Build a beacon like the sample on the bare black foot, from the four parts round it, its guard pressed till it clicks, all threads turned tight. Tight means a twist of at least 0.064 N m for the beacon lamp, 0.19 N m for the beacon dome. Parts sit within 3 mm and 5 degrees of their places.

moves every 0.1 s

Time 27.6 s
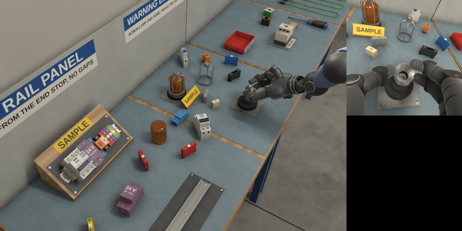C544 R573702491446557561565483574030t500472676i515520676m485529678e714614474

R502504499
R501504499
R501504499
R502504499
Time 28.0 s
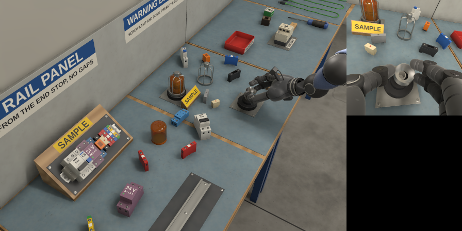C544 R574704491445557561565483574030t500472676i515520676m485529678e714616475

R502504499
R502504498
R499498499
hold
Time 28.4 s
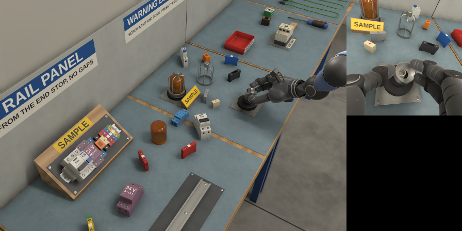C544 R574705491445557561565483574030t500472676i515520676m485529678e714617476

hold
hold
hold
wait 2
R499497498
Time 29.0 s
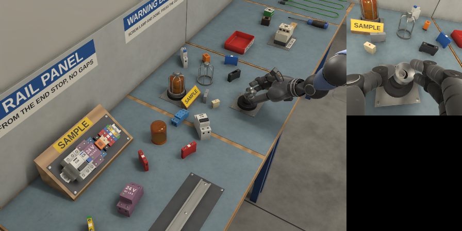C544 R574705491445557561565483574030t500472676i515520676m485529678e714617476

R498496497
R498496497
R498496498
R498499498
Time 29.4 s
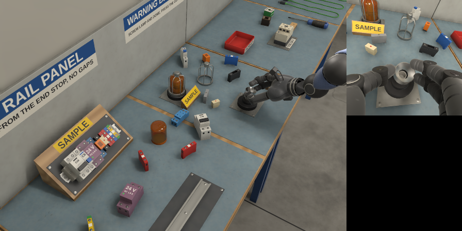C544 R573704491446557561565483574030t500472676i515520676m485529678e714616475

R499503498
R500504498
R500504499
R500504499
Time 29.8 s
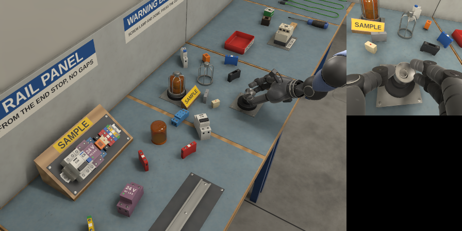C544 R573706491445557561565483574030t500472676i515520676m485528678e713617476

R499504498
R500504498
R500504499
R500504499
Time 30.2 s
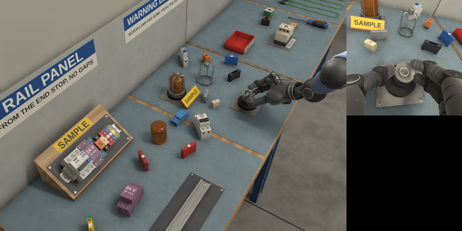C544 R573708491445557561565483574030t500472676i515520676m485528678e712618477

R500504498
R500504498
R500504498
R500504498
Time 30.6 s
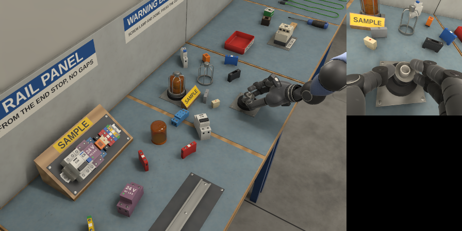C544 R573711491445557561565483574029t500472676i515520676m485528678e711619478

R500504499
R500502499
R500499499
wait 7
R500500499t500505499m500493498
Rt500502500m500498500
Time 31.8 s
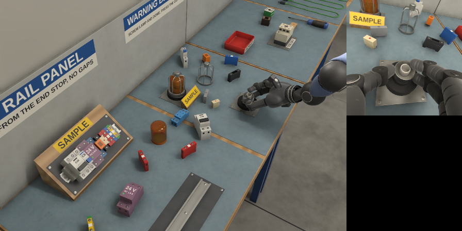C544 R573711491445557561565483574030t500471676i515520676m485527678e711620479

Rt500499500i500501500m500501500
Rt500498500i500502500m500502500
R499499499t500497500i500504500m500504500
Rt500496500i500505500m500505500
Rt500491500i500513501m500508500
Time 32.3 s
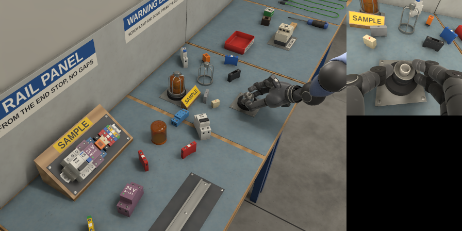C544 R573712491445557561565483574038t500467676i515524676m485532678e711620479

Rt500493500i500513502
hold
Ri500506501m500502500
hold
R500498498
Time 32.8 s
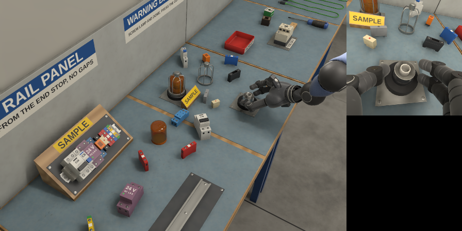C544 R573712491445557561565483574053t500461676i515537678m485537678e711620479

R500496498
R500486499
R500476499500500499500
R501471501495500495500
